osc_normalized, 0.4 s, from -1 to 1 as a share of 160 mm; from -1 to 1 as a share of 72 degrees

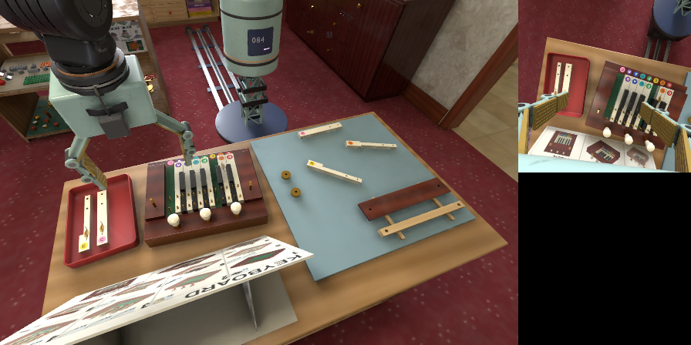R 845 -526 904, -8 -2 -100, -7 100 -2, 167. Camera 1246 -414 1332, -58 23 -78, 33 94 2

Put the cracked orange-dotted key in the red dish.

[0.005, 0.327, -0.017, 0.042, 0.154, -0.432, -0.90]
